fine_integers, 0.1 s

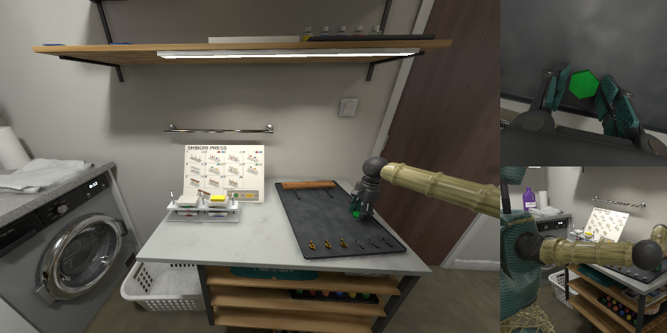R 637 -611 24, 1 0 -100, 99 -10 1, 52. Base. Camera 141 -19 539, 89 -16 -43, -18 -98 0
63665,-61081,2412,23296,20967,63,5158,0,0,0

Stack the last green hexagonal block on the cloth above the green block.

63694,-61039,2467,23308,20976,100,3557,0,2,0
